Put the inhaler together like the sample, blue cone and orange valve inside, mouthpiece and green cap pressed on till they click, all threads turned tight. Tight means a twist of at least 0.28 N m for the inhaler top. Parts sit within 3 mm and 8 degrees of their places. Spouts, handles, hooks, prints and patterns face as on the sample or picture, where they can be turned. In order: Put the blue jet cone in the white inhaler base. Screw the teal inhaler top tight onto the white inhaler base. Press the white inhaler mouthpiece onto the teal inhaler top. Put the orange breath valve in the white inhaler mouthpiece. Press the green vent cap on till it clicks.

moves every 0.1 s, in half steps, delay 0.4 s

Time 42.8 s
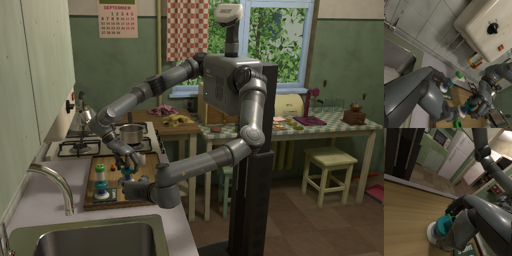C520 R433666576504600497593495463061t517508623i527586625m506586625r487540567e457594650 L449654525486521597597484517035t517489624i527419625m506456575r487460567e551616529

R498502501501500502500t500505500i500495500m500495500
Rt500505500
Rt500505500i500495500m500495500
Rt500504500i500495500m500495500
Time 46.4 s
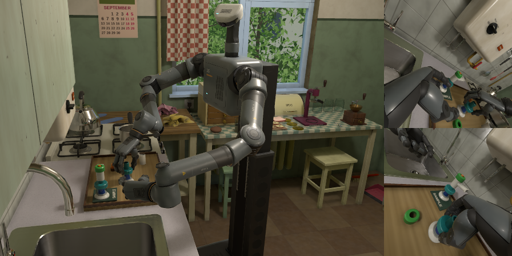C520 R432667576496600497423495436040t517519623i526575625m506576625r486543557e448602685 L450654525486521597597484517035t517489624i527419625m506456575r487460567e551616529

R501512502502600499500e560520404
R501512502503592500500e561508408
R501512502503582500500t504536488i498480495m500480493e556494419
R502506503503552500500t502517497i499491499m500491498e534486449
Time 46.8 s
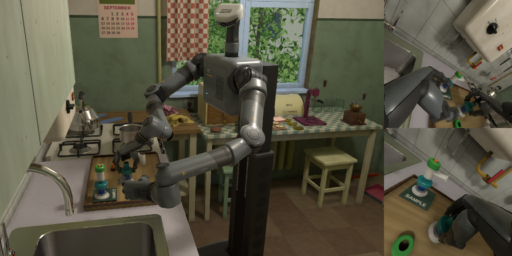C520 R432667576495600499400495505040t517519623i526575625m506576625r486543557e456611669 L450654525486521597597484517035t517489624i527419625m506456575r487460567e551616529

R502498503t500499500i500501500m500500501
R502498503500502500500t500499500m500501500
R501498502500496500500t500499500i500501500m500501500
R501500502500490500500t500499500i500502500m500502500
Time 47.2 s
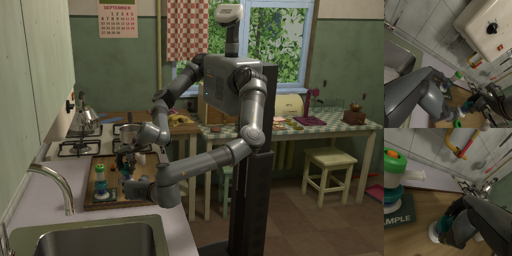C520 R432667576496600502423495563040t517519623i526575625m506576624r486543557e467612650 L449654525486521597597484517035t517489624i527419625m506456575r487460567e551616529

R500500500500480500500t500497500i500504500m500503500
R500500500500460500500t500490499i501510499m500510499r500498504
R500500503500438500500t500491500i501509500r500497506
R500500503499418498500t500494500i500505500m500505500r500498507
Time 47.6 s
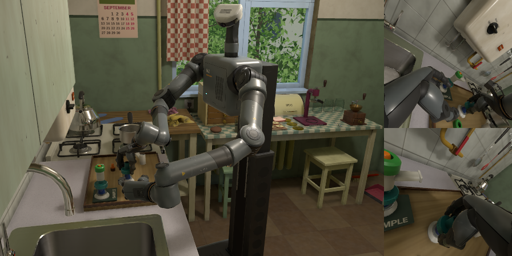C520 R432667576496600503424495564045t517516624i526577625m506578625r486543557e468611648 L449654525486521597597484517035t517489624i527419625m506456575r487460567e551616529

R500500503499404498500t500499500m500499500r500499505e441480591
R501500504500396500500i500499500m500498500r500500504
R502500503500394500500t500501500m500499500
R501500502500394497500e460458586
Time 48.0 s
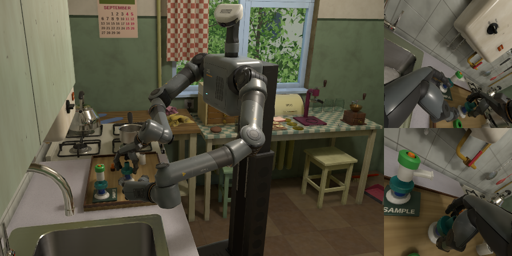C520 R432667576495600501406495533063t517507623i527586625m506587624r487541561e462612656 L449654525486521597597484517035t517489624i527419625m506456575r487460567e551616529

R500498500500394497500r500500501
R498498501499394498500e471440555
R498500501499394498500
R497498500498414497500
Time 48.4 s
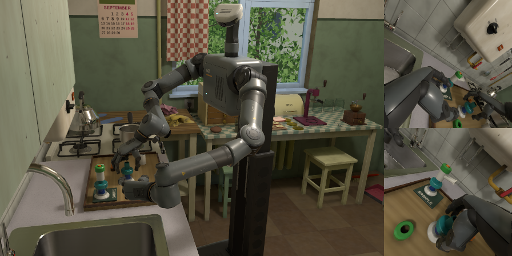C520 R433667577495600498410494457062t517508623i527586625m506586625r487540566e451607677 L449654525486521597597484517035t517489624i527419625m506456575r487460567e551616529

R496496498498438497500
R496496498499454498500
R496498498500458500500
R496498498500458500500e499450466
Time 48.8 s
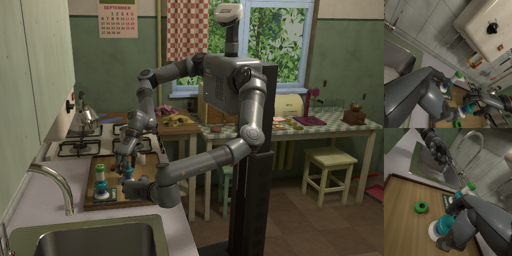C520 R433667577497600496466496406062t517508623i527586625m506586625r487540567e445594688 L449654525486521597597484517035t517489624i527419625m506456575r487460567e551616529

R496498498500456500500e503496480
R502498499502452499500e506548498
R503498500502450499500e511570501
R500500503500450500500e514568489
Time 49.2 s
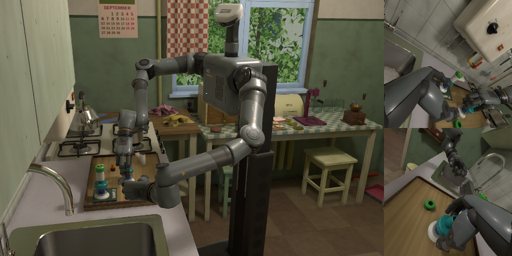C520 R432667577498600495502495400062t517508623i527586625m506586625r487540567e443580683 L449654525486521597597484517035t517489624i527419625m506456575r487460567e551616529

R497500502500440500500
R498502501503420500500
R500500497503412500500
R502500496500422500500
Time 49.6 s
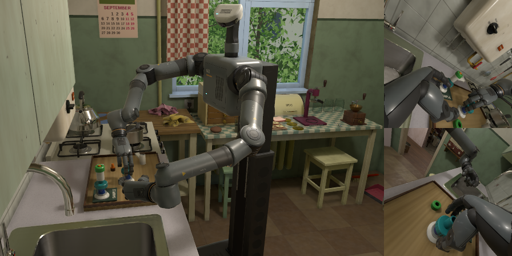C520 R432666576500600495536496407062t517508623i527586625m506586625r487540567e444587681 L449654525486521597597484517035t517489624i527419625m506456575r487460567e551616529

R499500498500436500500
R498498501501456502500
R501498502501480502500
R500500503
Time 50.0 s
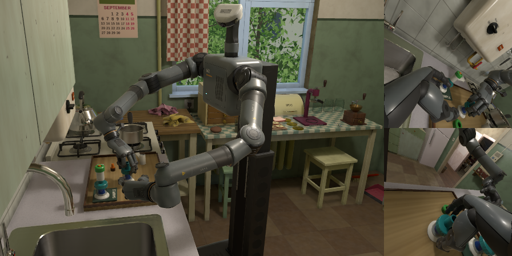C520 R432667577502600497580496441062t517508623i527586625m506586625r487540567e449595666 L449654525486521597597484517035t517489624i527419625m506456575r487460567e551616529

R497500502
hold
hold
R501500502t500505500i500495500m500495500
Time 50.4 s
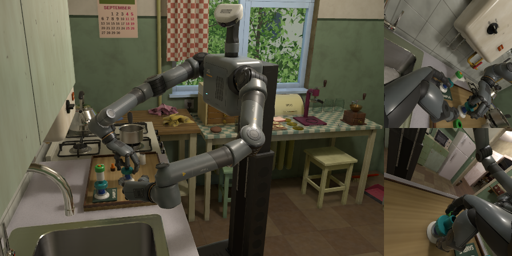C520 R432667577503600498593496464062t517508623i527586625m506586625r487540567e458594650 L450654525486521597597484517035t517489624i527419625m506456575r487460567e551616529

R501498504t500506500
Ri500495500m500495500
R500500503t500504500i500495500m500495500
Rt500504500i500495500m500495500
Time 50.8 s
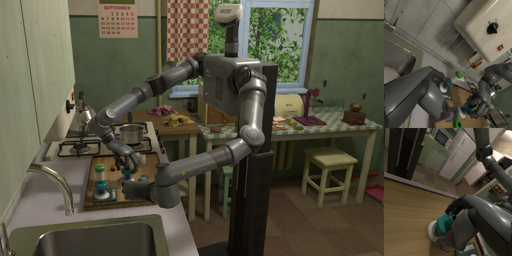C520 R432667577503600498593496464061t517508623i527586625m506586625r487540567e458594649 L449654525486521597597484517035t517489624i527419625m506456575r487460567e551616529

Rt500504500i500495500m500495500
Rt500504500i500495500m500495500
Rt499500500i500499500m500499500
Rt501515498i500493499m500493498r500500499
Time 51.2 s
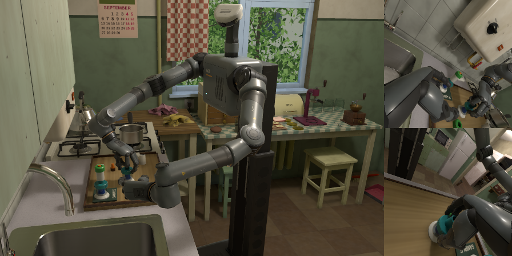C520 R432667578503600498593497463049t517514623i526579625m506579625r487540567e457594651 L449654525486521597597484517035t517489624i527419625m506456575r487460567e551616529

Rt502531492i499486497m500486495r500500497
Rt504541486i498480495m500481493
R500500500t504539487r500500497
R500506500500502500500t505540486i498478494m500478493r500500497
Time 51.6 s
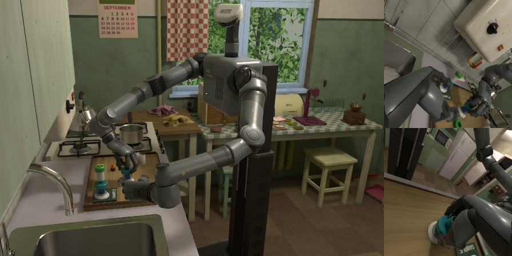C520 R432667577503600498593497464045t517515624i526576625m506576625r487540567e457594651 L449654525486521597597484517035t517489624i527419625m506456575r487460567e551616529

R500512500500508500500r500500497
R498512501500528500500r500500497
R500512503500548500500
R500512503500568500500m500479493r500501497
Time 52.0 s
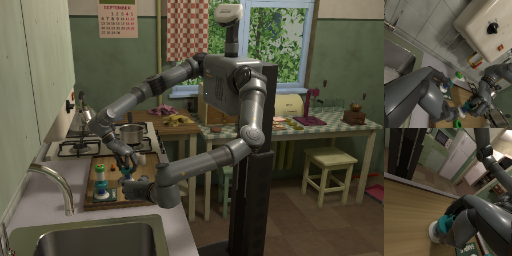C520 R432667577503600498593497463040t516519623i526575625m506576624r487540563e457594651 L449654525486521597597484517035t517489624i527419625m506456575r487460567e551616529

R500512503500584500500
R500512503500588500500e471492600
R500512503499580498500r500501498e479480574
R498514504499572498500e487478558
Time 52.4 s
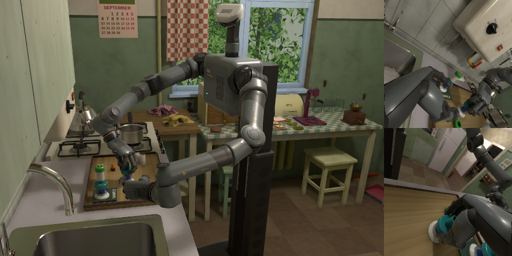C520 R432667577501600497581497441040t516518623i526575624m506575624r487540560e452596661 L450654525486521597597484517035t517489624i527419625m506456575r487460567e551616529

R501514504499568498500e497504548
R502512503500568500500e509538544
R502512503500570500500e519562538
R502512503499578498500
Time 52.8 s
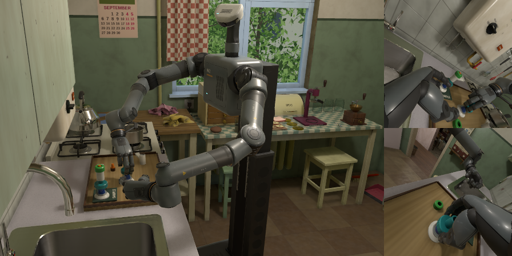C520 R432667577500600496533496406040t517518623i526575624m506575624r487542557e445594681 L450654525486521597597484517035t517489624i527419625m506456575r487460567e551616529

R501512502500588500500
R501512502498594501500
R501512502498596501500
R500512500500596500500e540554447
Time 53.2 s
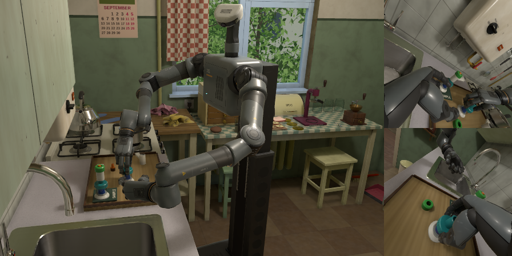C520 R432667577498600496483496402040t516519623i526575624m506575624r487542556e446599690 L449654525486521597597484517035t517489624i527419625m506456575r487460567e551616529

R499512498501594502500e538540431
R499512498501586502500e538532428
R502512499501570502500e535522438
R501512502501540502500t508540486i498479495r500501500
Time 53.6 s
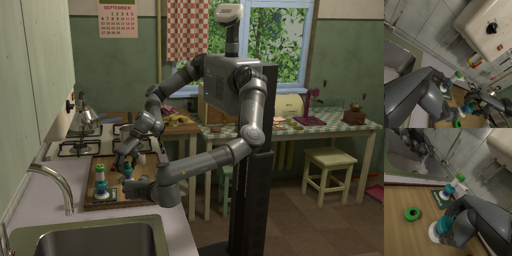C520 R433667577496600496424495435040t515518623i526574624m506576624r487542556e455615688 L450654526486521597597484517035t517489624i527419625m506456575r487460567e551616529

hold
hold
hold
Rt509541486
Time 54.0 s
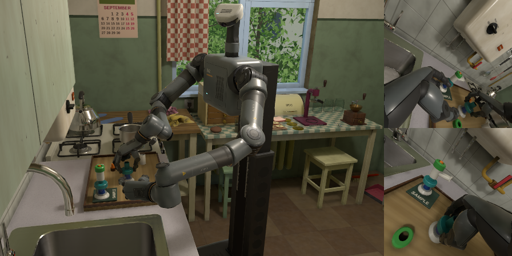C520 R433667577495600499401495485040t514518623i526574624m506576625r486542556e462621674 L450654525486521597597484517035t517489624i527419625m506456575r487460567e551616529

R500510500
R500504500
R500500500500494500500
R500498500500470500500
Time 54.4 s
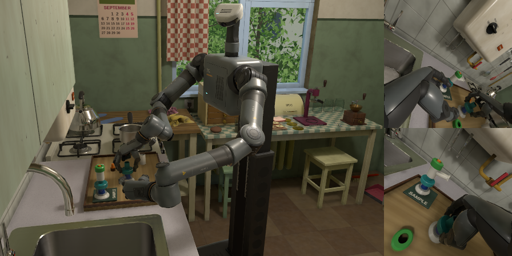C520 R433667577495600499401494487040t515518623i526574624m506576625r486543556e462622673 L450654526486521597597484517035t517489624i527419625m506456575r487460567e551616529

R501498502500444500500
R501498504500426500500e464474565
R501496504500416500500
R501496504500410500500
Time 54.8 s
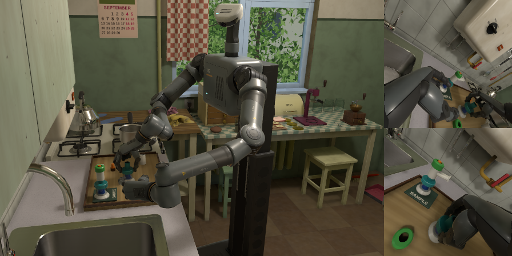C520 R433667577495600499402495482040t519518623i526575625m506575624r486543556e462621673 L449654525486521597597484517035t517489624i527419625m506456575r487460567e551616529

R500494503499410498500t502541485e465446550
R500496503499410498500
R501494502499412498500 L500502500
R500494503499420498500 L499502508
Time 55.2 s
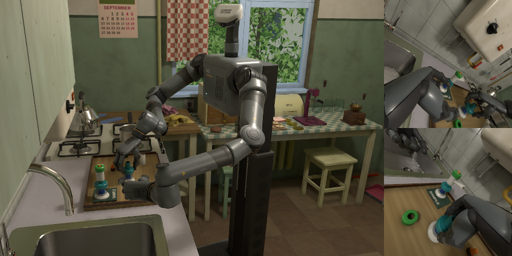C520 R433667577496600497427495432040t520518624i526575625m506574624r486543556e456617685 L449654525486521597597484517035t517489624i527419625m506456575r487460567e551616529

R497494502499428498500 L497502515
R495494504499432498500 L494504528
R497492500499434498500 L488506550
R500490500499446498500 L484506571
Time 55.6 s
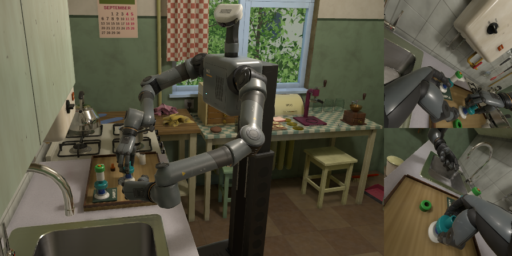C520 R433666578498600496483495402040t518518623i526575625m506574624r486543556e448604692 L449654525486521597597484517035t517489624i527419625m506456575r487460567e551616529

R503486500499470498500 L481504583
R501484504502484499500 L479506587e516512508
R500478507502484499500 L479512587e507512510
R501476512500478500500 L481522583e503516513
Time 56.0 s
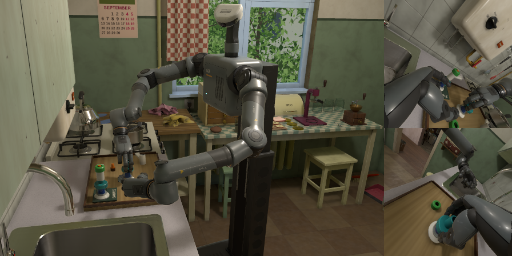C520 R433665578500600495532495405040t518518623i526575625m506574624r486543556e445593687 L447655534486521597597484517035t517489624i527419625m506456575r487460567e553618530

R501480517500472500500 L481532580e496520518
R501484524502470499500 L480538576
R503488533502470499500 L481540570
R504492538500470500500 L486538561
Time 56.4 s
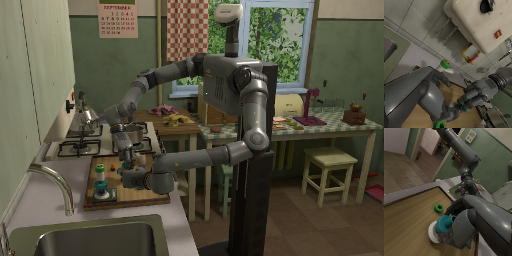C520 R433661579502600495546495411040t518518623i526575625m506574624r486543556e445593684 L443657553486521597597484517035t517489624i527419625m506456575r487460567e556621532

R505494539500472500500t502541485m500480493 L490530553
R504494532502480499500 L494518538
R501496522502488499500 L495510524
R503498510500494500500 L499504511
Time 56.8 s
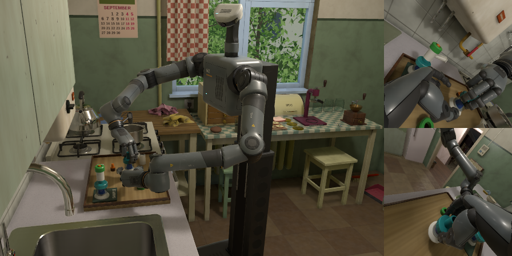C520 R433658585503600496565495424040t518518623i526575625m506574624r486543556e445593684 L439666569487520597597484517035t517489624i527419625m506456575r487460567e554626536

hold
R500500500
hold
hold
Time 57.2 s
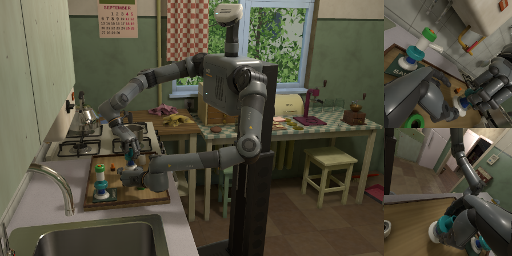C520 R434657592503600496574495433040t515518623i526574625m506575625r486543556e445593687 L438669576486520597597484517035t517489624i527419625m506456575r487460567e553629540

Rt506541486
L501500504
L500500513
L500500523
L500500530497498500500
L500500536
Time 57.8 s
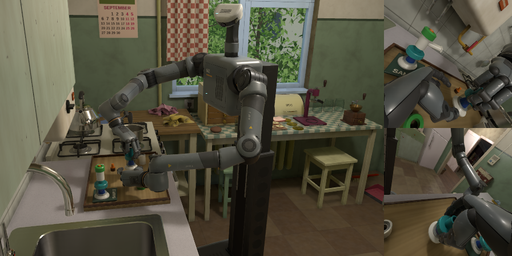C520 R434657592503600496575495433040t515518623i526574625m506575625r486543556e445593687 L438669576486521597597484517035t517489624i527419625m506456575r487460567e553629540

L498500534e496498498
L496500531e494500499
L495500529e493502500
L495500529t500493500i500505500
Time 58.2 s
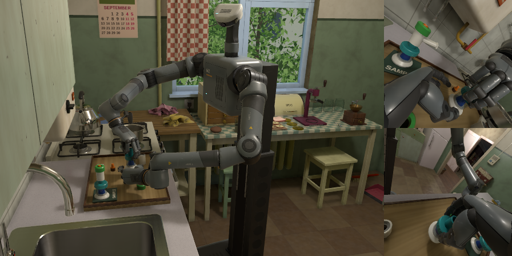C520 R434657592503600496575495433040t516518623i526574625m506575625r486543556e445593687 L438669581486522597597484518035t517489624i527419625m506456575r487460567e553629540

L497500522
L497498512i500505500
L499498506t500496500i500505500
Rt507541486 Lt500497500i500505500
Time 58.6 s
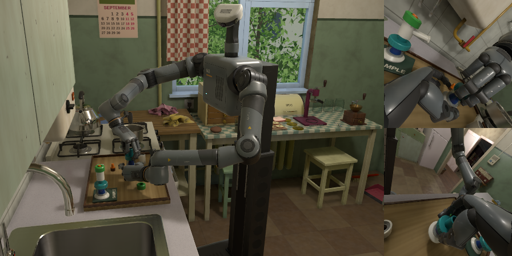C520 R434657592503600496575495433040t516518623i526574625m506575625r486543556e445593687 L437670588486522597597484518034t517488624i527419625m506456575r487460567e553629540

Lt500497500i500505500
Lt500500499i500501500
Lt501485497i499515496m500500499r500500499
Lt503470492i498529490m500500497r500500497
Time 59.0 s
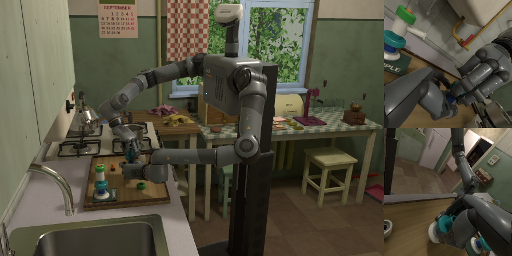C520 R434657592503600496574495433040t516518623i526574625m506575625r486543556e445593687 L437669591486522597597484518024t517482624i526426625m506456575r487460567e552629540

R501500502500512500500e497490512 Lt505460486i497538483
R501500502501534502500 Lm500500497r500500497
R500498500501554502500 Lt507460485i497539482m500500497r500500497
R501498502500568500500 Lt508461485m500500497r500500497
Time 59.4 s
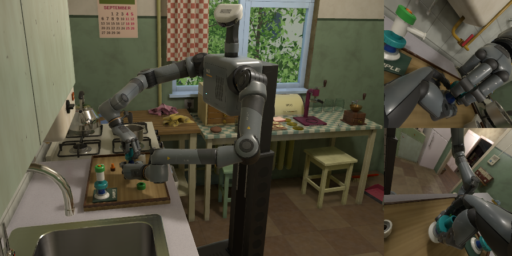C520 R434657592503600496575495434040t518518624i526575625m506575625r486543556e445593687 L437669591486522597597484518021t516480623i526428625m506456574r487460566e552629540

R500498500500572500500 Lm500500497r500500497
R502498499497564500500
R502496496497546500500e501482527 Lt510464486i497541480m500500497r500499497
hold
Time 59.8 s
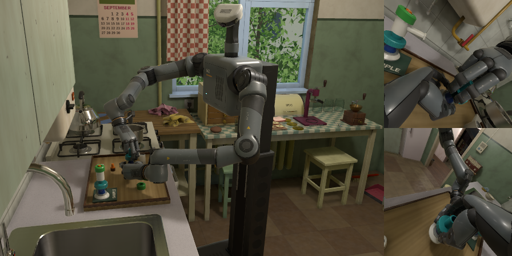C520 R434658591501600497553496415040t517518624i526575625m506575625r486543556e444591693 L437669591486522597597484518019t513477623i526428625m506456570r487460562e552629540

R499496498499508498500
Rt512542485i499481495m500478492 Li497541481m500500497r500499498
hold
Rt513535489i499485496m500482494 Lt505482495i498523493m500500499r500499500
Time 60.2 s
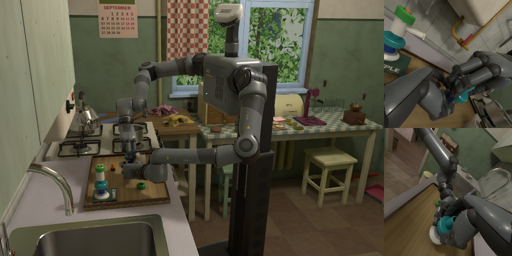C520 R435657591500600495517495402040t512518623i526573625m506576625r486543556e444587702 L437669591487522597597484517017t513475622i526427625m506456567r487459559e552629540

Rt513530492i499487497m500484495 Lt499500500i500501500m500500502r500501501
Rt512527494i499489498m499486496 Lt500501500i500499500
Rt510525495i499490498m499488497 Lt500501500i500499500
Rt504523495i499490498m499490497 Lt501501500i500498500
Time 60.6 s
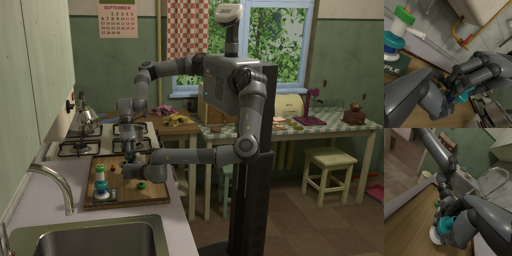C520 R435657591500600495516495401040t512518623i526573625m506576625r486543556e444586702 L437669591487522597597484517017t513475622i526427625m506456564r487458557e552629540

Rt500521496i499490498m499492498 Lt501502500i500498500
Rt499520496i499490498 Lt502510501i501493500m500500503r500500503
Rt499519496i499491498m499493498 Lt504512501i501494499m500500506r500501506
Lt504512501i500497499m500500506
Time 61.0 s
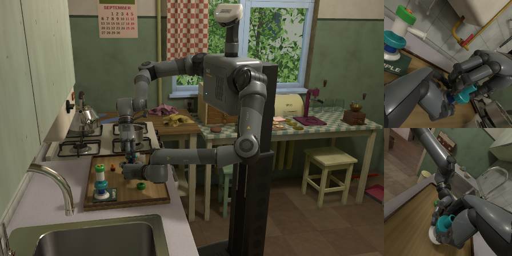C520 R435657591500600495515495401041t522517624i526575625m506574624r486543556e444586702 L437669591486522597597484518021t513478622i526425626m506456566r487459558e552629540

Rt499518497 Lt502503501m500500505r500500505
Li500501500m500500504r500500503
Lt500497500r500500503
R500500500i500491499 L501500494
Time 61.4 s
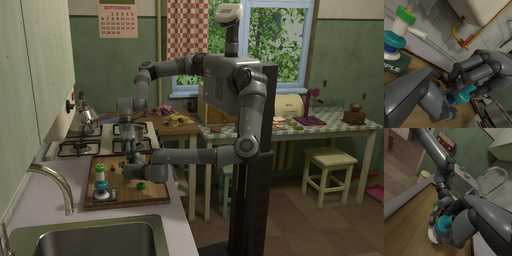C520 R435657591500600495515495401042t520517624i526575625m506575625r486543556e444586702 L437669591486522597597484518034t516488623i527419625m506456570r487460562e552629540

R500502500 L502500486
R500508500t500517497 L505500476
R497518500499500496500 L507500467
R494526499500500493500 L508498461
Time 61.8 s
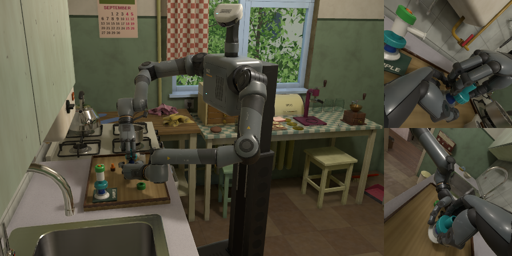C520 R435657591501600495515495401042t519517624i526575625m506575625r486543556e444586702 L437669591486522597597484518034t517489624i527420625m506456575r487460566e552629540

R494530499502500493500 L510498460497502500500
R497528500501500494500 L514494459492504499500t500496500i500505500
R500522500500500497500 L521484459484508499500
R500516500 L534474462477510500500
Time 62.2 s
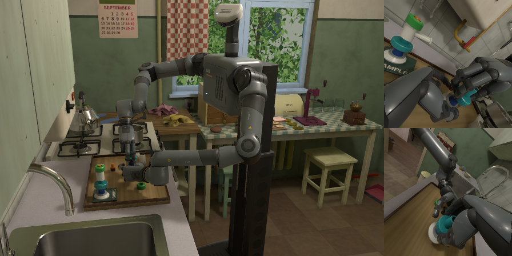C520 R434660591503600494515494401042t518517624i526575625m506575625r486543556e444588702 L438669585486522597597484518034t517488624i527420625m506456575r487460567e553629540

R500510500 L550466469472512499500t500499500e536444452
R501506502t500509499i500496499m500496499 L560464486470514498500t500494499i499507499m500500499r500500499e543434451
R501502502t501500500i500499500m500499500 L565466508470514498500t499500500i500501500m500500501r500499500e546434457
Rt500499500i500501500m500501500 L562476535472514499500t500494499i499506499m500500499r500500499e540438467
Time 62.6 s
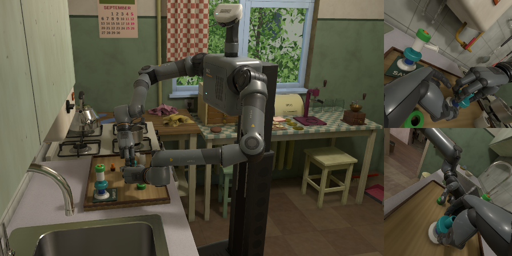C520 R434665591506600495515494401042t518517624i526575625m506575625r486543556e445591700 L441667576489530595598485516028t517485624i526424625m506456575r487460567e555626536

Rt500499500i500502500m500502500 L556484560472514499500t500501501i500497501m500500501r500500501e528444474
Rt500499500i500502500m500502500 L550494578473512498500e515460483
Rt500498500i500503500m500503500 L544502590476512498500e506488495
Rt499494500i501508500m500507500r500498504 L538508595477512500500t500501500i500498500e503522510
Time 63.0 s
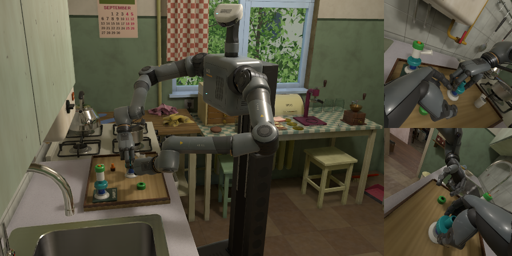C520 R434667591506600495515495401044t519515624i526576625m506576625r486543556e445592699 L455661574498551586599487509024t517482623i526428625m506456575r487460566e564613526

Rt499495500i501506500m500506500r500497506 L532514597477510500500e500548523
Rt499497500r500498507 L527514585477508500500
Rr500499506 L526514570479508499500
Rt499500500r500500504 L521510550483508501500
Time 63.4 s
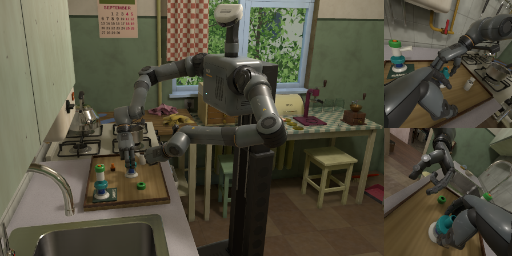C520 R434667591506600495515495401049t519513624i526579625m506579625r486543557e445592699 L466661590507567574599487502025t517482624i526425625m506456575r487460567e568604523

L513508530488506501500
Rr500500501 L508504514493502500500
Rr500500501
hold
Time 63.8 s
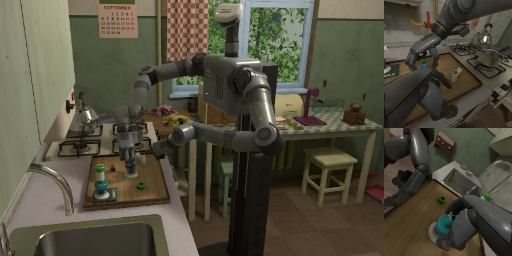C520 R434667591506600495515495401058t518509624i527584625m506584625r487540565e445592699 L473664607511577562599487498026t517483624i526425625m506456575r487460567e568615528

hold
R500496500
R500488500
R500478500 L498500501500498500500
R500470500 L496500501500492500500
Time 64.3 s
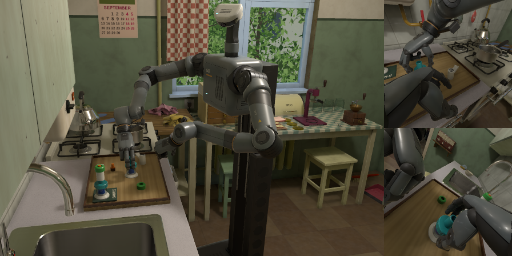C520 R434667591506600495515495401058t517509624i527584625m506584625r487540566e445592699 L474665610512580558599487497026t517483624i526425625m506456575r487460567e568618530

R498466501499504498500 L492500499502482499500
R497468500499508496500e497480510 L486500498502476499500
R493474500498516491500 L474498500500472500500
R487480500499524488500 L462498499500468500500
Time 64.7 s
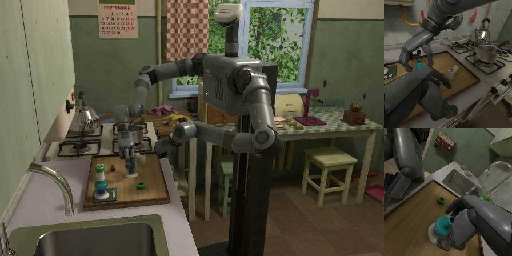C520 R434664591506600495515495401058t517509624i527584625m506584625r487540567e445591700 L474665610511580559599488498026t517483624i526425625m506456575r487460567e568618530

R480488500497528487500 L446500506500470500500
R473492501496530485500 L435504510500472500500
R466494501498532484500 L431508515500476500500
R461496502498532484500 L435514517500478500500
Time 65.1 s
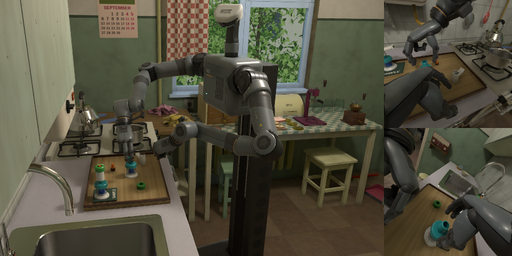C520 R433657591509599494508493401058t517509624i527584625m506584625r487540567e444587702 L470665610502580560598487514026t517483624i526425625m506456575r487460567e570625535

R461498505497532487500 L448516517498480501500
R460502508497532487500 L465518517498484501500
R463504511496532485500 L481514512500490500500
R461504515496532485500 L492508506500494500500
